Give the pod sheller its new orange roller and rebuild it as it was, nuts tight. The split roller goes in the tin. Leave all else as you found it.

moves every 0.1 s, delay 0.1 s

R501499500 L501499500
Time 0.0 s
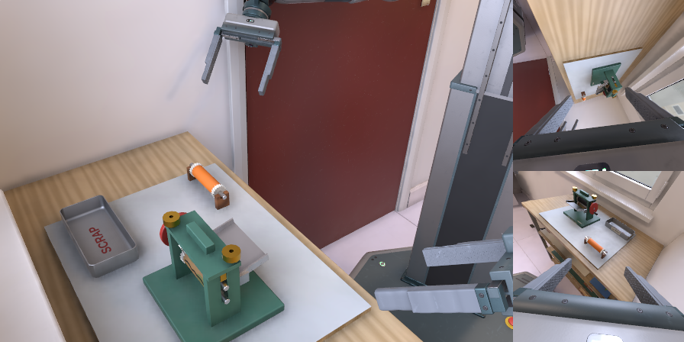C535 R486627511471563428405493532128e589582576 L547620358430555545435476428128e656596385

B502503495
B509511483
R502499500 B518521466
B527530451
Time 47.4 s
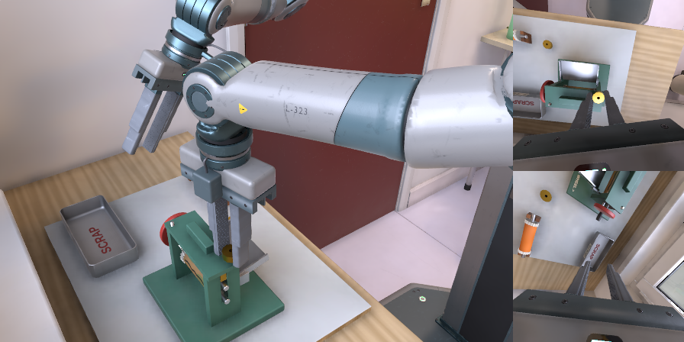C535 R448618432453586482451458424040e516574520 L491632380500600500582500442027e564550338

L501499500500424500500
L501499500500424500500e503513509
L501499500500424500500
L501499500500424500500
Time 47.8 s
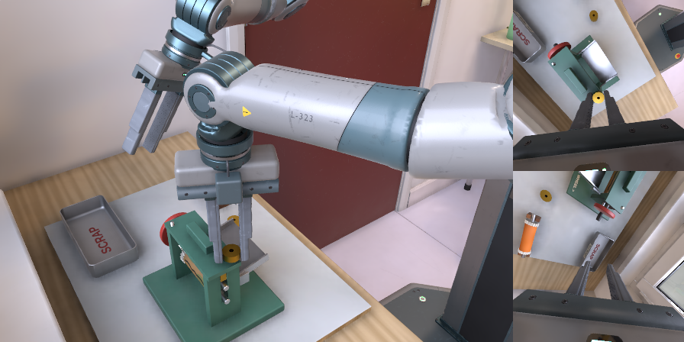C535 R448619432453586482451458424040e516574520 L491632380500600500598500522027e566555340

L501499500500424500500
L501499500500424500500
L501499500500424500500
L501499500500424500500e503514515
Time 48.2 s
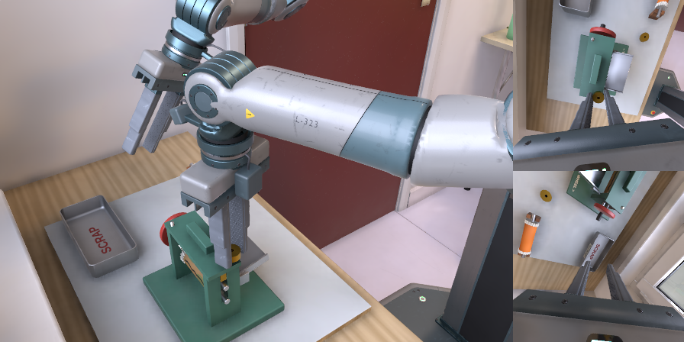C535 R448619432453586482451458424040e516574520 L491632380500600500550500587027e568560343

L501499500500424500500
L501499500500424500500
L501499500500424500500
L501499500500424500500
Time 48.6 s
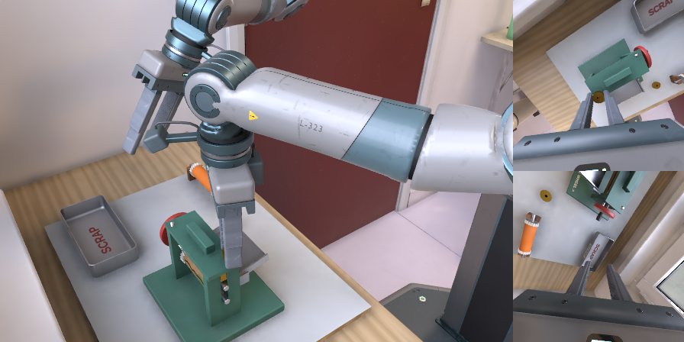C535 R448619432453586482451458424040e516574520 L491632380500600500459500591027e570566349

L501499500500424500500
L501499500500424500500e503513521
L501499500500424500500
L501499500500424500500
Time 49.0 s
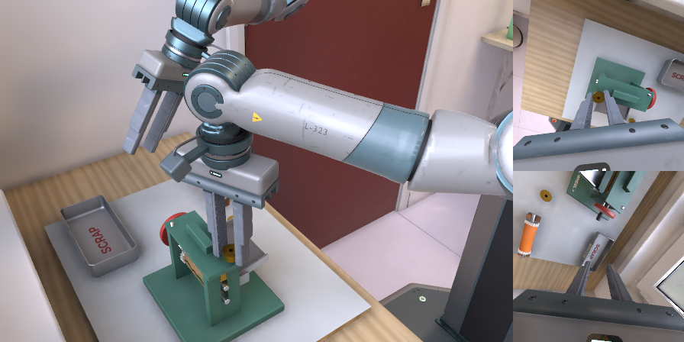C535 R448619432453586482451458424040e516575520 L491632380500600500409500541027e572570354

L501499500500424500500
L501499500500428500500
L501499500500447500500
hold
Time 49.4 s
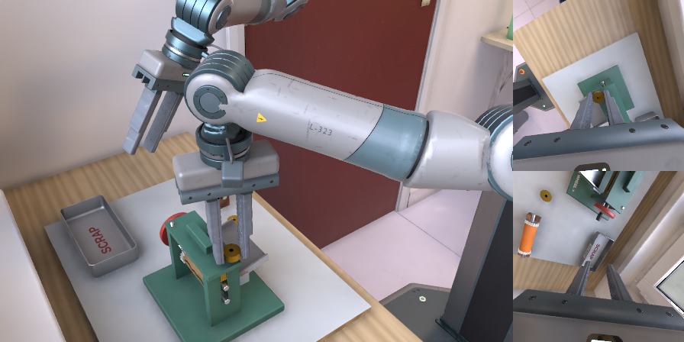C535 R448618432453586482451458424040e516575520 L491632380500600500408500462027e573575361

L501499500500487500500
hold
hold
hold
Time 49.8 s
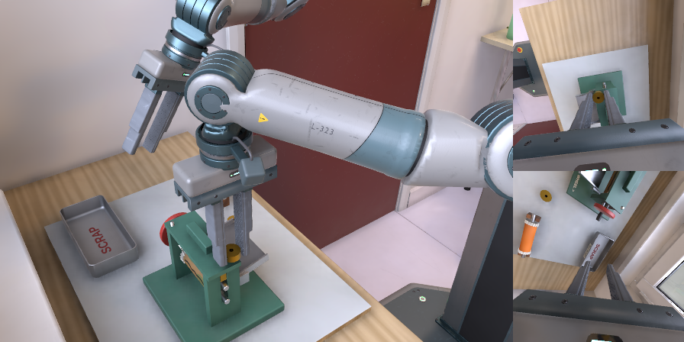C535 R448618432453586482451458424040e516575520 L491632380500600500416500446027e574576365

hold
L502499499500523500510e497493488
L502499499500546500507
L502499499500565500500
L502499499500572500500
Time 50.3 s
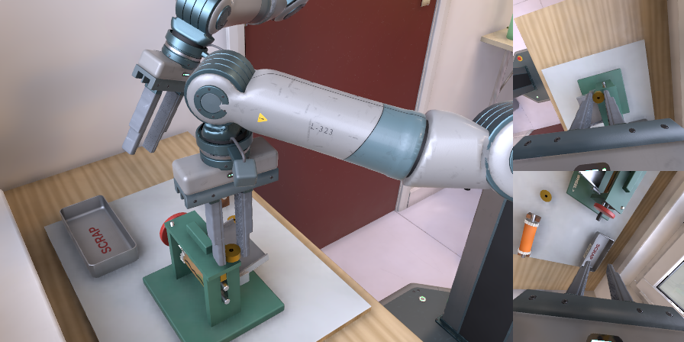C535 R448618432453586482451458424040e516575520 L491632380500600500407500462027e573575362

L502499499500575500500
L502498499500575500500e493482476
L502499500501575500500
L502498499501575500500
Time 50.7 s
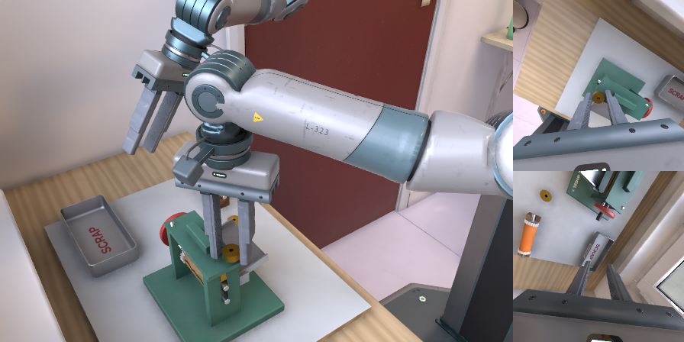C535 R448619432453586482451458424040e516575520 L491632380500600500409500541034e572571355

L502499499501575500500
L502499499501575500500
L502499499500575500500
L502499500500575500500e491480486
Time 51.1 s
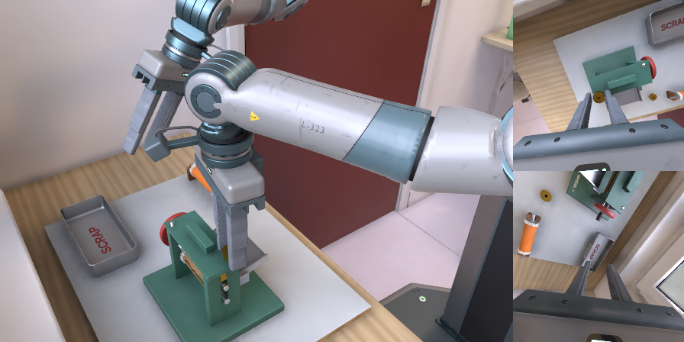C535 R448619432453586482451458424040e516574520 L491632380500600500468500595034e570566348

L502498500500575500500
L502499500500575500500
L501499500501575500500
L501499500500576500500
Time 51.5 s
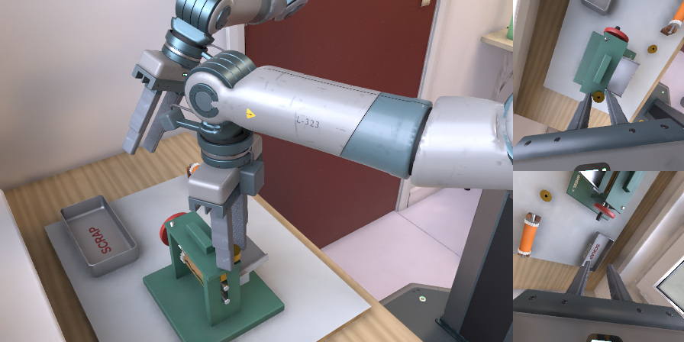C535 R448619432453586482451458424040e516574520 L491632380500600500557500582034e568559342

L501499500500576500500
L502498499500575500500
L502499499500575500500
L502498499500575500500e492482494
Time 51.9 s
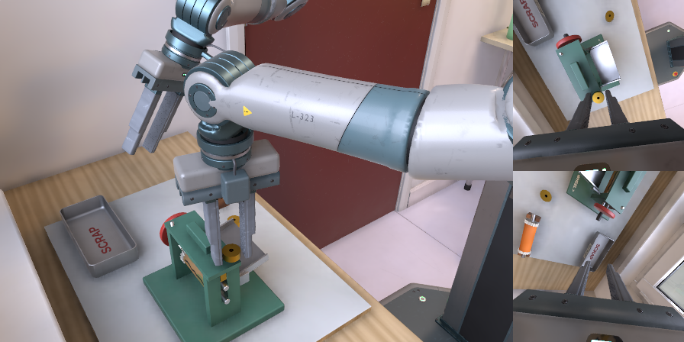C535 R448619432453586482451458424040e516574520 L491632380500600500597500524034e566555340

L502499500501575500500
L501498500501575500500
L502499500501575500500
L501498500500576500500
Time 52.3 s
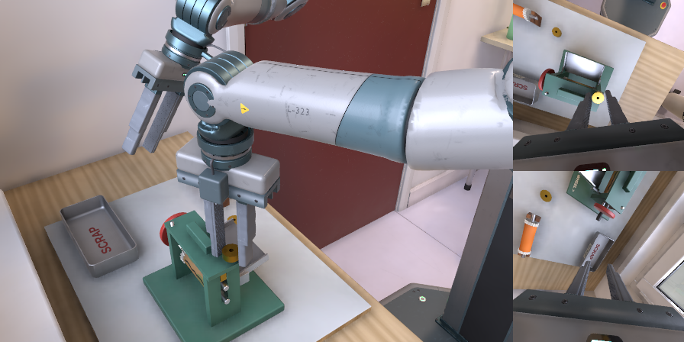C535 R448619432453586482451458424040e516574520 L491632380500600500583500445034e564550338

L501499500500576500500
L500498500500572500500
L501499500500554500500
L501499500500530500489
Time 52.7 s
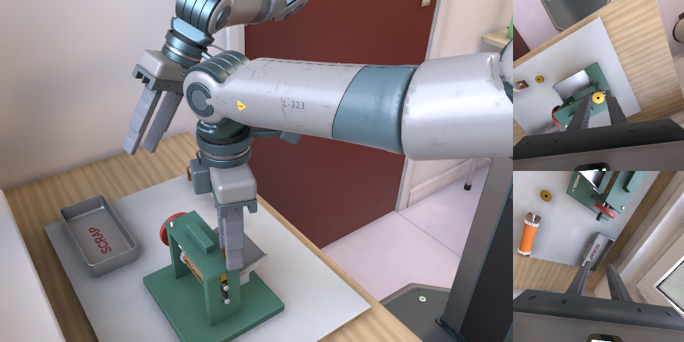C535 R448619432453586482451458424040e516574520 L491632380500600500507500400034e562545337

L501499500500493500500e498499503
L501499500500461500500
L501499500500439500500
L501499500500429501500
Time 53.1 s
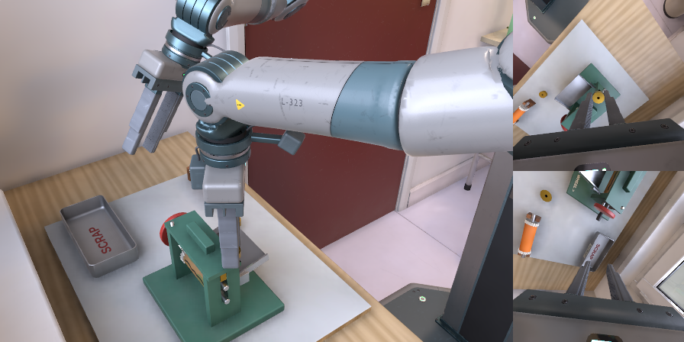C535 R448619432453586482451458424040e516574520 L491632380500600500506500400027e562545337

L501499500500426501500
L501499500500424501500e504512505
L501499500500424500500
L501499500500424500500
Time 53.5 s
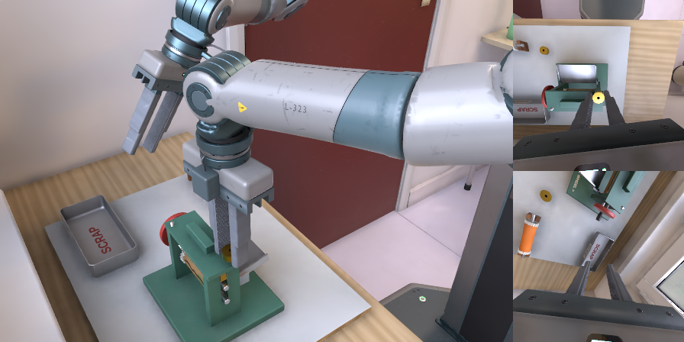C535 R448618432453586482451458424040e516574520 L491632380500600500582500442027e564550338

L501499500500424500500
L501499500500424500500
L501499500500424500500
L501499500500424500500
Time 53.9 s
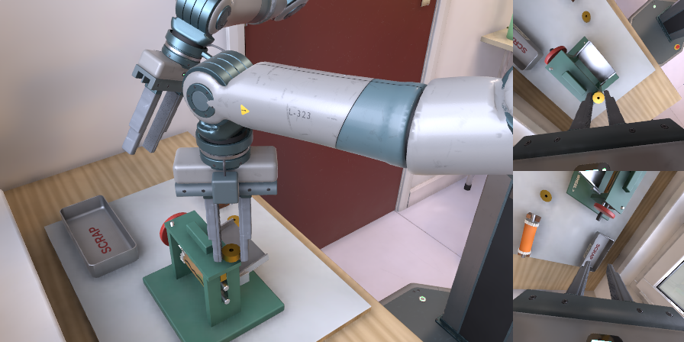C535 R448619432453586482451458424040e516574520 L491632380500600500598500522027e566555341

L501498500500424500500e504514510
L501498500500424500500
L501498500500424500500
L501498500500424500500
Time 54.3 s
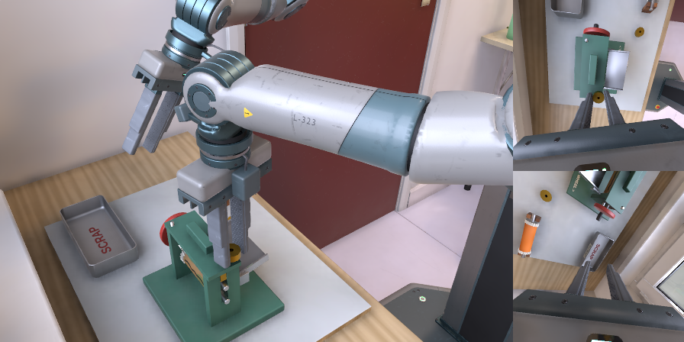C535 R448619432453586482451458424040e516575520 L491632380500600500558500581027e567559343

L501498500500424500500
L501498500500424500500
L501498500500424500500e504514517
L501498500500424500500
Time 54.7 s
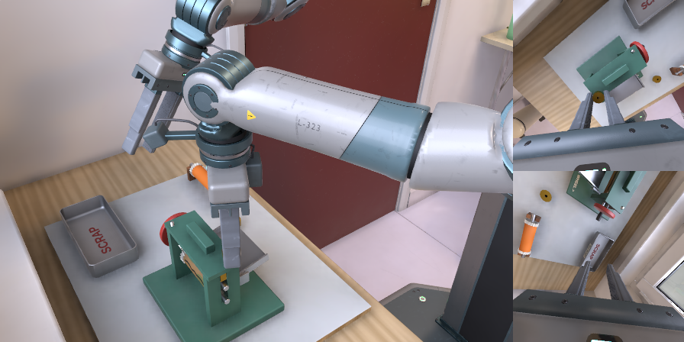C535 R448618432453586482451458424040e516575520 L491632380501600500469500595027e570566348

L501498500500424500500
L501498500500424500500
L501498500499424500500
L501498500499424500500e503511523
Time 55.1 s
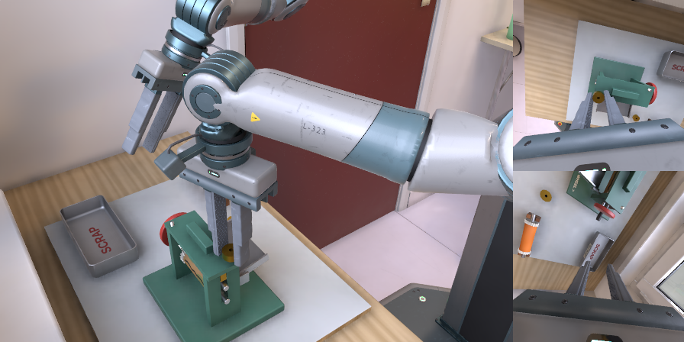C535 R448619432453586482451458424040e516575520 L491632380501600500413500550027e571570353

L501498500499424500500
L501498500500428500500
L501499500500447501500
hold
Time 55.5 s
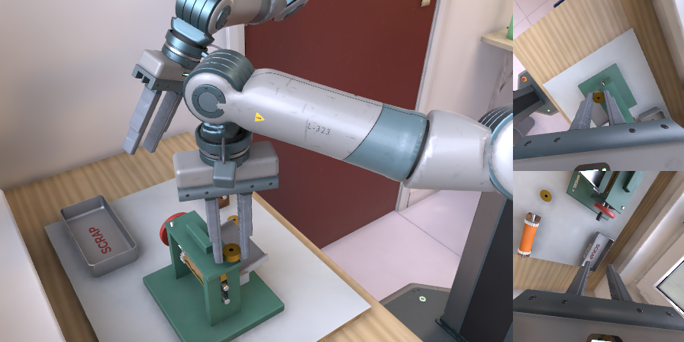C535 R448618432453586482451458424040e516574520 L491632380501600500405501470027e573574360

hold
hold
hold
hold
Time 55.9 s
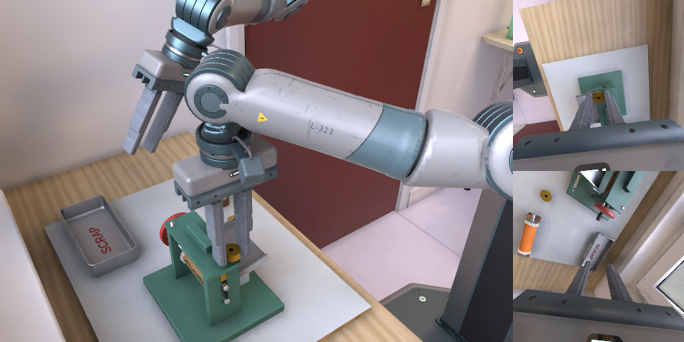C535 R448619432453586482451458424040e516574520 L491632380500600500416500447027e574575363

L502499499500523500510
L502499499500546500506
L502499499500564500500e495487476
L502498499500571500500
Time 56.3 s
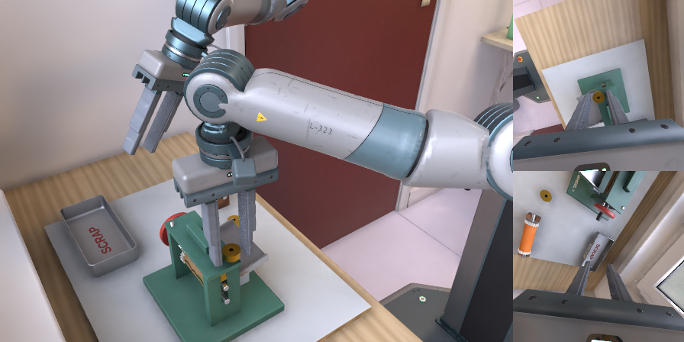C535 R448619432453586482451458424040e516575520 L491632380500600500404500472033e573574359

L502499499501574500500
L502499499501575500500
L502499500501575500500
L502499500501575500500e492480480
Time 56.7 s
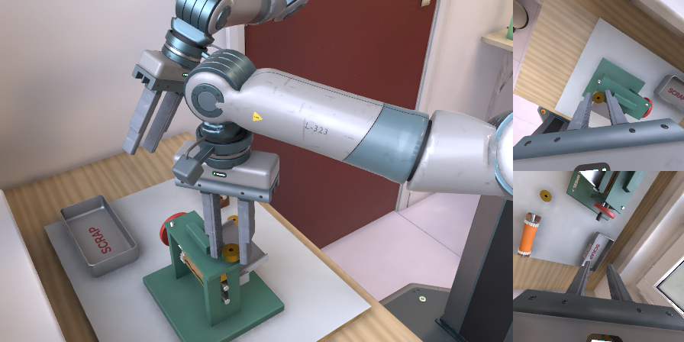C535 R448619432453586482451458424040e516575520 L491632380500600500413500550033e571569352

L502498500500575500500
L502499499500575500500
L502499499500575500500
L502499499501575500500
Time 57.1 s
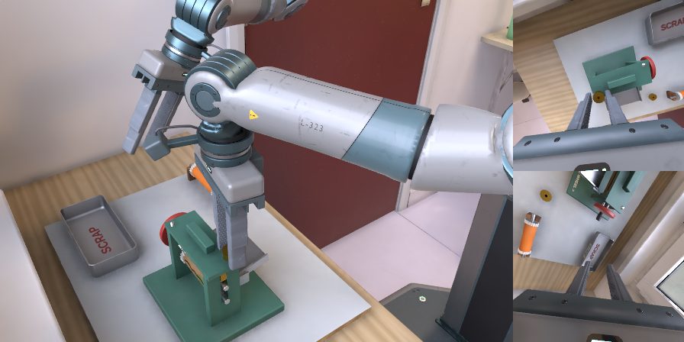C535 R448619432453586482451458424040e516574520 L491632380500600500478500598033e569564346

L502499500501575500500
L502498499500575500500
L501498500500575500500
L501498500500576500500e490480492
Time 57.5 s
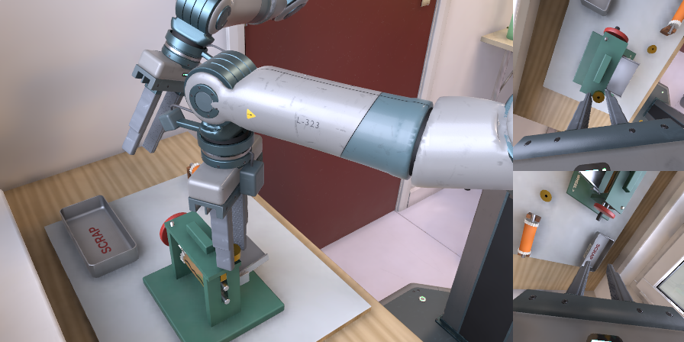C535 R448619432453586482451458424040e516574520 L491632380500600500548500588033e568560343

L501499500500576500500
L502499499500575500500
L502499499500575500500
L502499500500575500500
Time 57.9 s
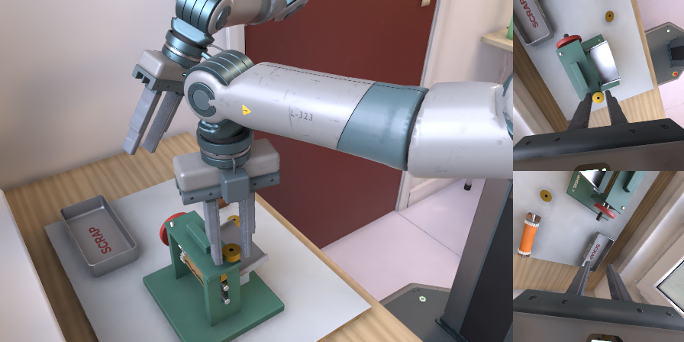C535 R448619432453586482451458424040e516574520 L491632380500600500597500524033e566554340

L502498500500575500500
L502499500501575500500
L501498499501575500500
L501499500501575500500e493484498
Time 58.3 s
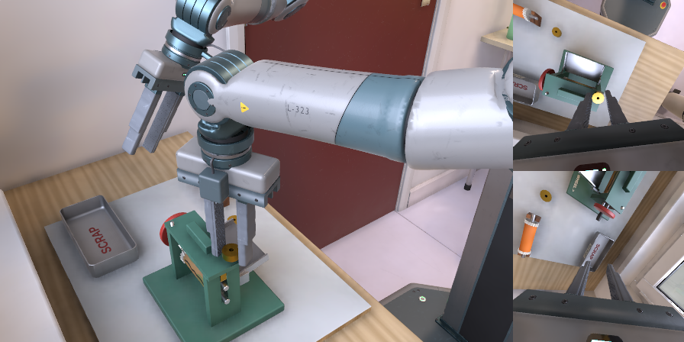C535 R448619432453586482451458424040e516574520 L491632380500600500583500445033e564550338

L501499500500576500500
L501498500500572500500
L501499500500555500500
L501498500500530500489
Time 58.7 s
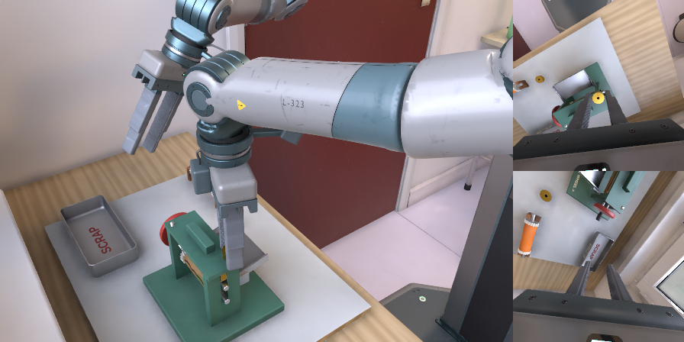C535 R448619432453586482451458424040e516574520 L491632380500600500507500400033e562544337

L501499500500493500500
L501499500500461500500
L501499500500439500500
L501499500500429500500
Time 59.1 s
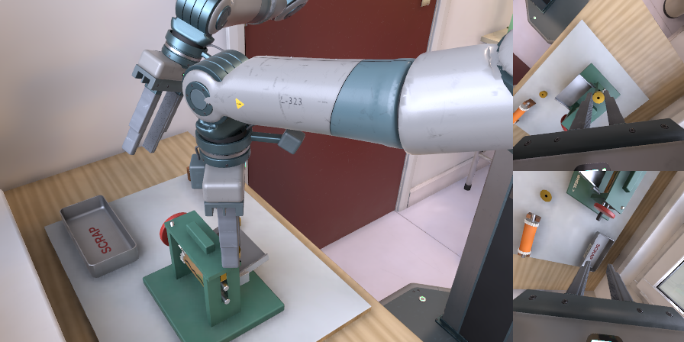C535 R448619432453586482451458424040e516574520 L491632380500600500506500400027e562545337

L501499500500425500500e504510504
L501499500500424501500
L501499500500424500500
L501499500500424500500
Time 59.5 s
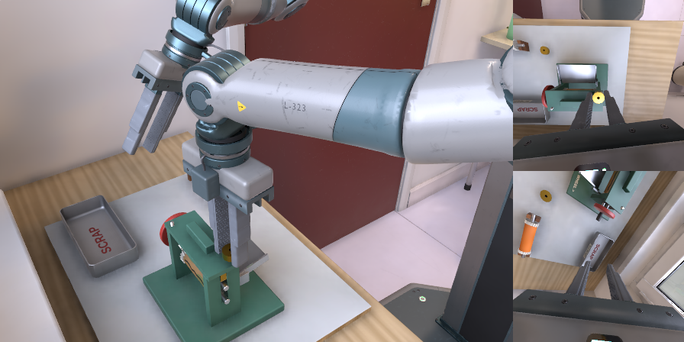C535 R448619432453586482451458424040e516574520 L491632380500600500575500434027e563549338

L501499500500424500500
L501499500500424500500
L501499500500424500500
L501499500500424500500
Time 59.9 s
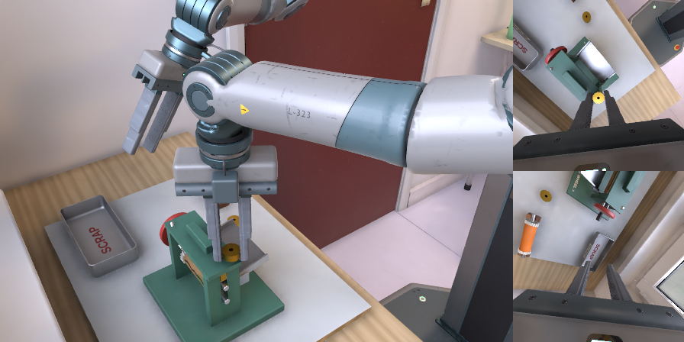C535 R448618432453586482451458424040e516574520 L491632380500600500599500512027e565553340

L501499500500424500500e504513510
L501499500500424500500
L501499500500424500500
L501499500500424500500
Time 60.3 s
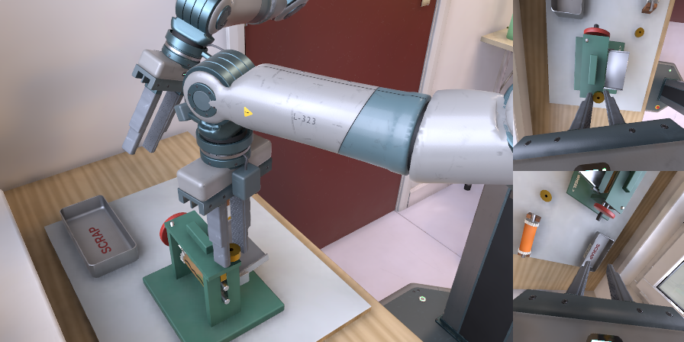C535 R448618432453586482451458424040e516574520 L491632380500600500558500581027e567558342

L501499500500424500500
L501499500500424500500
L501499500500424500500
L501499500500424500500e504514518
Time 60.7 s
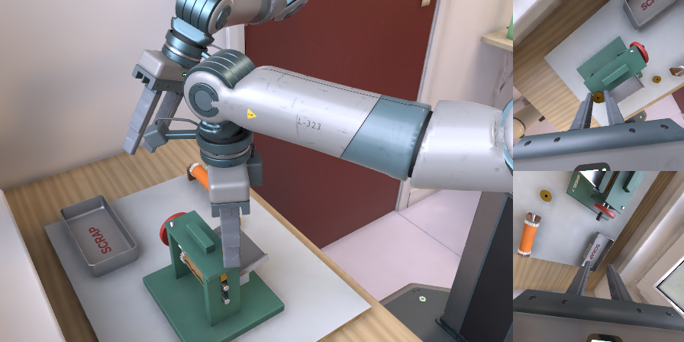C535 R448619432453586482451458424040e516574520 L491632380500600500479500598027e569564346

L501499500500424500500
L501499500500424500500
L501499500500424500500
L501499500500424500500
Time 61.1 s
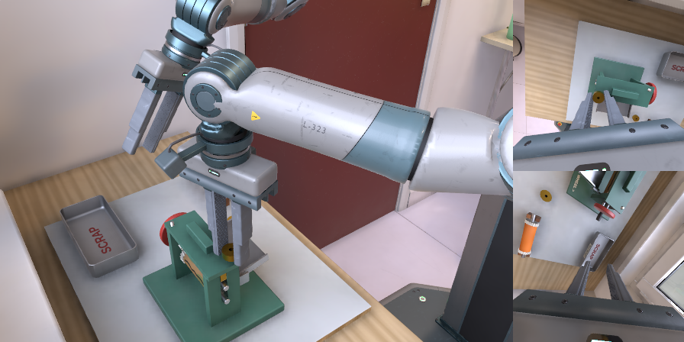C535 R448619432453586482451458424040e516574520 L491632380500600500413500550027e571569352

L501499500500424500500e503512523
L501499500500428500500
L501499500500448500500
L501499500500470500500
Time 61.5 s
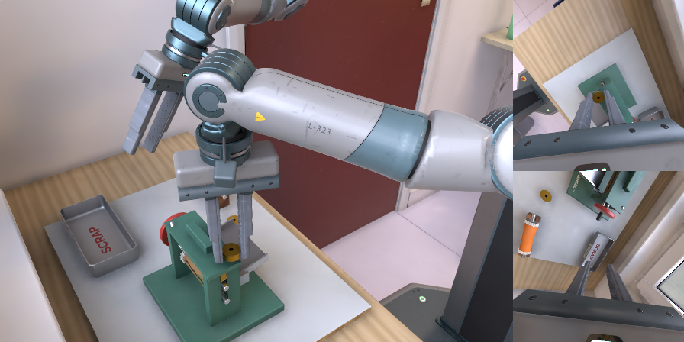C535 R448619432453586482451458424040e516575520 L491632380500600500405500470027e573574359

hold
hold
hold
hold
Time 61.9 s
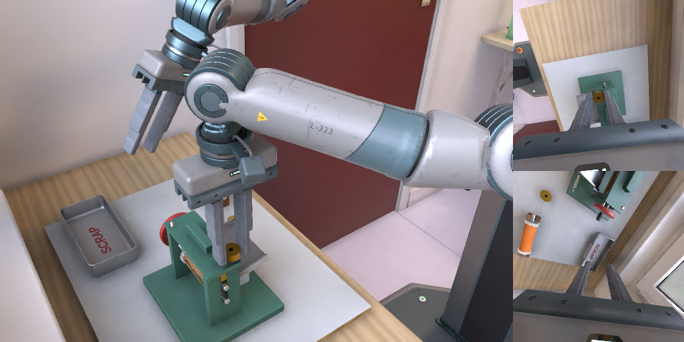C535 R448618432453586482451458424040e516575520 L491632380500600500416500446027e573575362

L502499499500523500510
L502499499500546500506
L502499499500565500500e494486477
L502499499500572500500
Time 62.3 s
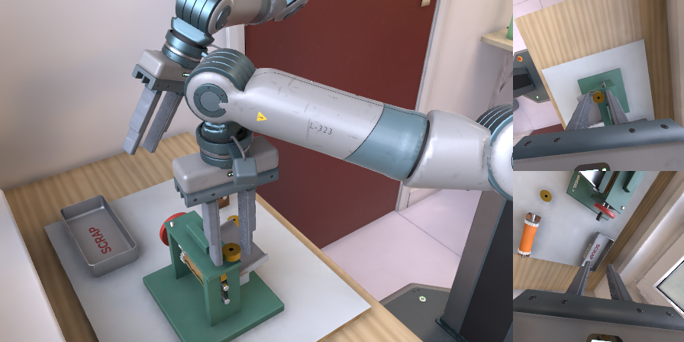C535 R448619432453586482451458424040e516575520 L491632380500600500404500471033e573574358

L503498499500574500500
L502498500501575500500
L502498500501575500500
L502499500501575499500e491479481
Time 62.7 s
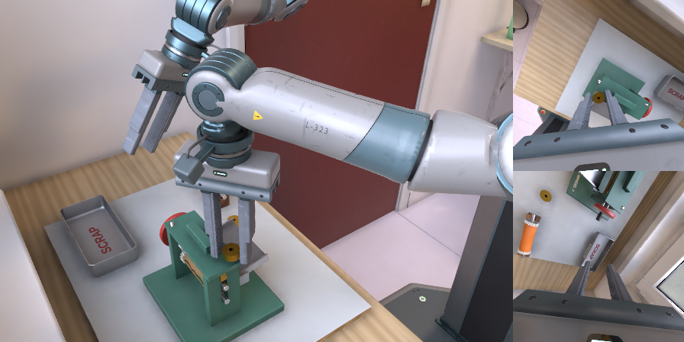C535 R448619432453586482451458424040e516575520 L491631380500600499409500541033e572570353

L502499500500575499500
L502499499500575500500
L502499500501575500500
L502499499501575500500
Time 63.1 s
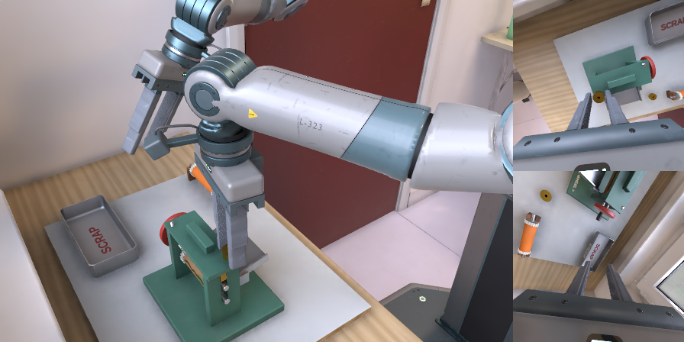C535 R448619432453586482451458424040e516574520 L491631380500600499468501595033e569564347

L501499500501575500500
L502499500500575500500
L501498500500575500500
L502499500500575500500e491480492
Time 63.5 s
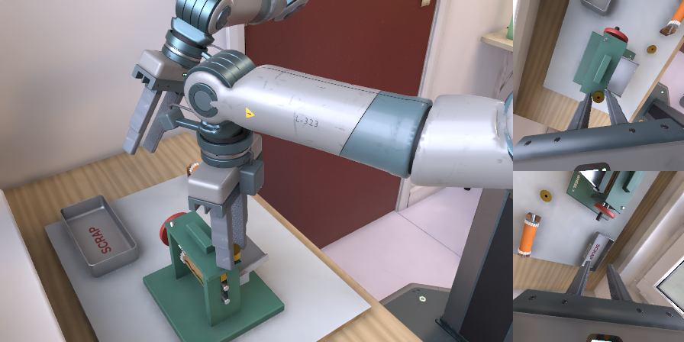C535 R448619432453586482451458424040e516574520 L491632380500600500557500582033e567558342

L501498499500575500500
L502499499500576500500
L502499499500576500500
L502499500501575500500
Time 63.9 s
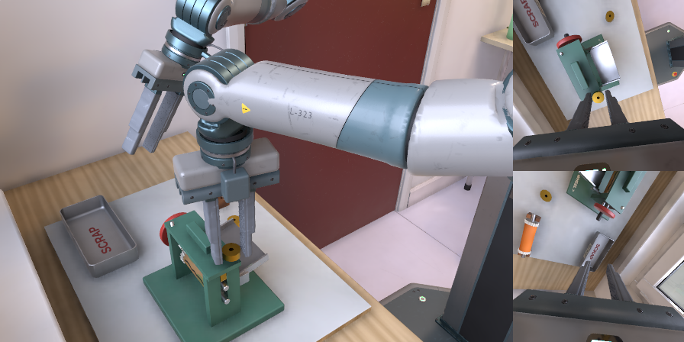C535 R448619432453586482451458424040e516574520 L491632380500600500599500514033e565552339

L501498500501575500500
L501499500501575500500
L501498499500575500500
L502499499500575500500
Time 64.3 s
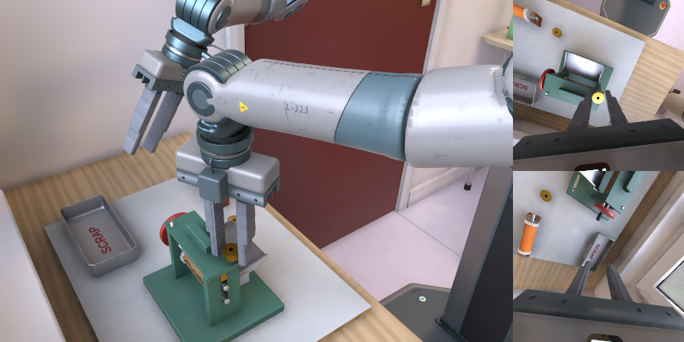C535 R448619432453586482451458424040e516574520 L491631380500600500583500445033e564549338

L501498500500575500500e493485499
L501499500501572500500
L501499501501555500500
L501499500501531500489
